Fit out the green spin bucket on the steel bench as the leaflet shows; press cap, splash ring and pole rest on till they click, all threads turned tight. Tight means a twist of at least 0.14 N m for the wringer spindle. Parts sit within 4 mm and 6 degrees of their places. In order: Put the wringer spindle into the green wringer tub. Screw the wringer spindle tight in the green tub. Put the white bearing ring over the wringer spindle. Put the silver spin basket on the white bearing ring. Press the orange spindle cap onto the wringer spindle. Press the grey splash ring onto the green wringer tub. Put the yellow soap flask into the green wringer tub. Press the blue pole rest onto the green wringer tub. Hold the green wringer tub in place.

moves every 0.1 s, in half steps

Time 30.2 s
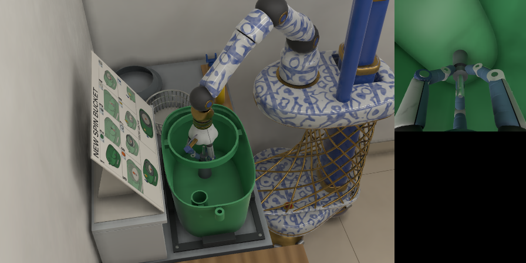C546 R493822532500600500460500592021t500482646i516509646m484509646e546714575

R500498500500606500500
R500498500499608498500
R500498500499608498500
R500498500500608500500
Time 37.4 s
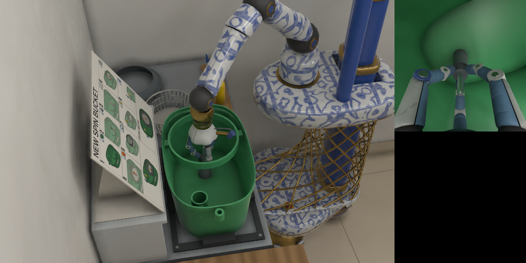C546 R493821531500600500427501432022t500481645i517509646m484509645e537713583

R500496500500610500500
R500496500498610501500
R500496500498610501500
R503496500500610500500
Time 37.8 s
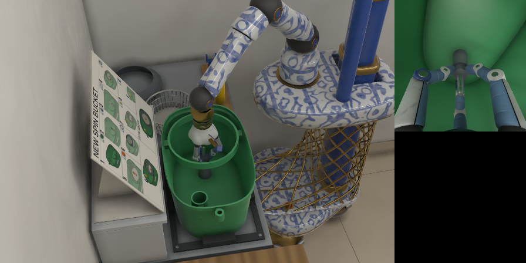C546 R493821531500600500400500509022t500481645i517509646m484509645e542713578

R501496502500610500500
R500496500500610500500
R500496500500610500500
R500496500498610501500
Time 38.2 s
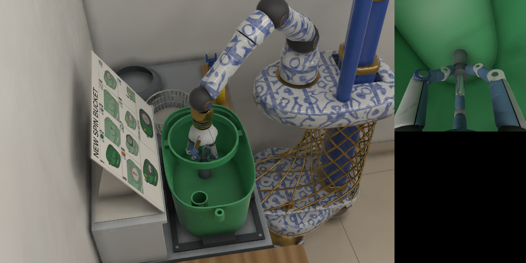C546 R493821531500600500440500580022t500481645i517509646m484509645e546714574

R500496500498610501500
R501496502500610500500
R501496502500610500500
R501496502500610500500
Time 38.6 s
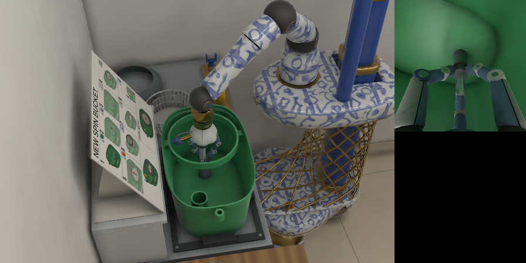C546 R493821531500600500519500598022t500481645i517509646m484509645e551716569

R501496502500610500500
R500496500500606500500
R500496500500588500500
R500496500500564500500t500512494i483491490m515492491e526516474
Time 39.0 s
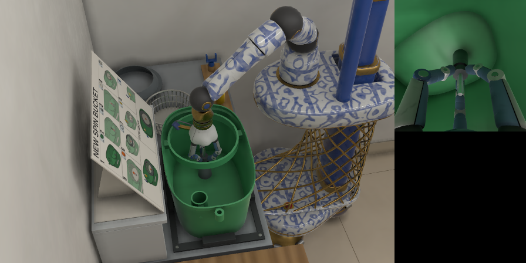C546 R493822531500600500579500561022t500481645i517509646m484509645e555718565

R500496500500532500500t500504498i494497497m505497497
R501494502500504500500t500499500i501500500m499500500
R500496503500492500500t500499500i501500500m499500500
R501496502500486500500t500498500i501501500m499501500
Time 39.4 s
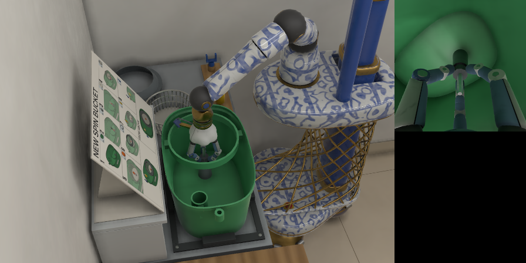C546 R493821531500600500582500558026t500479646i518510646m481510646e557719562

R500498500500468500500t500498500i502501500m499501500
R500500500501444502500t500495500i505503500m496503500
R500500500501418502500t500495500m495503500
R501500502500398500500t500496501
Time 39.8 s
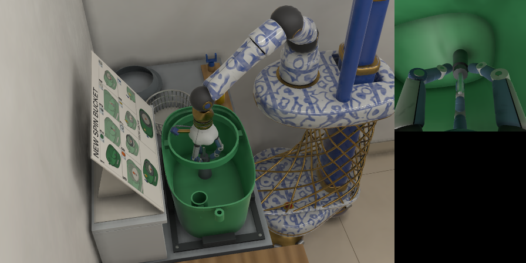C546 R493821531500600500544500590035t500474646i522513646m478512646e555718565

R500500503500392500500t500498501m497502501
R500498500500390500500i501501501
R500498500500390500500t500499500
R500498500500390500500i501501500
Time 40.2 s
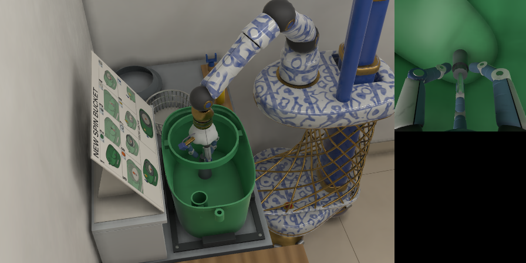C546 R493821531500600500463500593039t500473646i524514647m476514647e550715570

R501500502501390502500
R500500500501392502500
R498500501500392500500
R498500501502390499500
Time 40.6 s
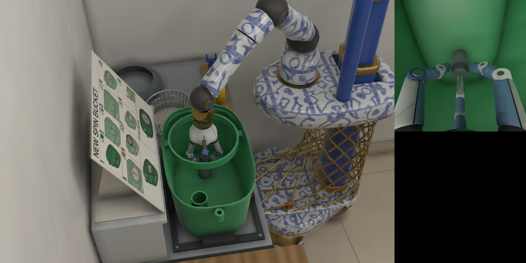C546 R493821531500600500406500535040t500472646i524514646m476514647e546713575

R500500500502390499500
R502498499500390500500
R500498500500390500500e486498518
R500500503500392500500
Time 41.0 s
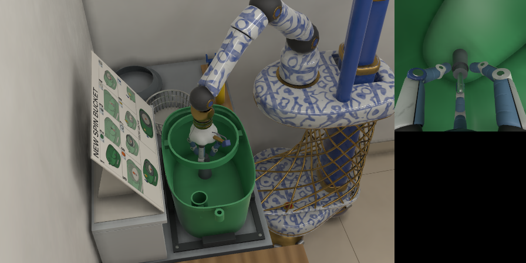C546 R493821531500600500411500454040t500472646i524514646m476514647e541713579

R500500500500390500500
R500500500500390500500
R500500500500390500500
R500500500500390500500
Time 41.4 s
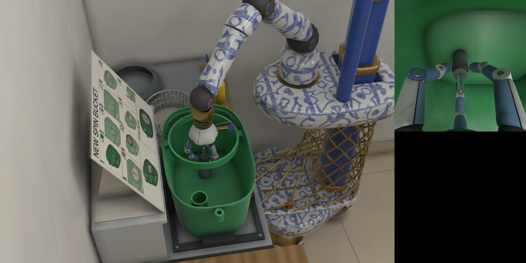C546 R493821531500600500475500403040t500472646i524514646m476514647e537713584

R501500502501390502500
R501500502501392502500
R500500500502392499500
R498500501502390499500
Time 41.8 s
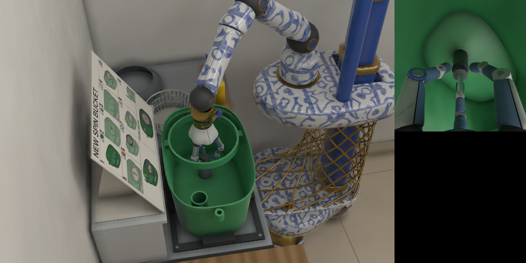C546 R493821531500600500554500416040t500472646i524514646m476514647e532714588

R500498500500390500500
R503498500500390500500
R500500500500390500500
R500500500500390500500
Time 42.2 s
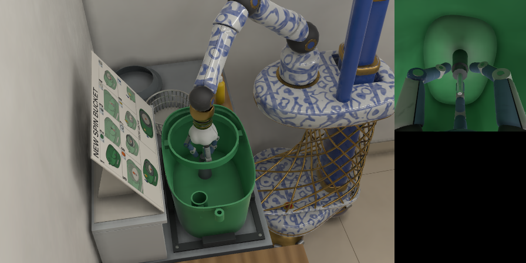C546 R493821531500600500599500485040t500472646i524514646m476514647e526716593

R500500500500392500500
R500500500498392501500
R500500500498390501500
R501500502500394500500
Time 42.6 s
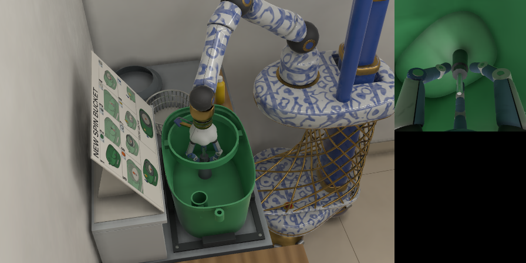C546 R493821531500600500578500562040t500472646i524514646m476514647e521719597

R500500500500412500500
R500500500500434500500
R500500500500464500500
R500500500
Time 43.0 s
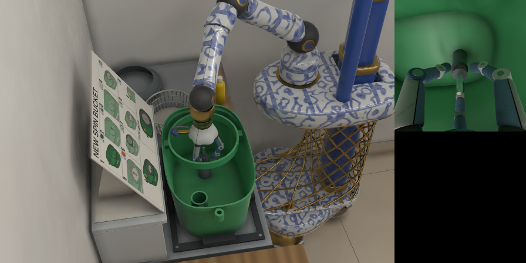C546 R493821531500600500547500588040t500472646i524514646m476514647e518722600

hold
R501498502500500500500
hold
R500500500t500502500i498499500m503498500
R500500497500504500500t500508500i493496500m508496500
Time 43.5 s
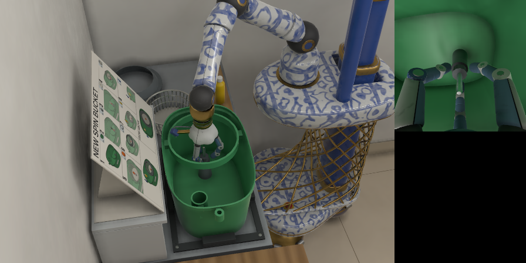C546 R493821531500600500547500588038t500473646i523514646m477513647e518722600

R499500496500508500500t500511500i490494500m511494500
R500500497500510500500t500504500i497498500m502499499
R502500499500514500500t500505498i493496497m508495496
R500500500500532500500t500511494i484491491m516490490
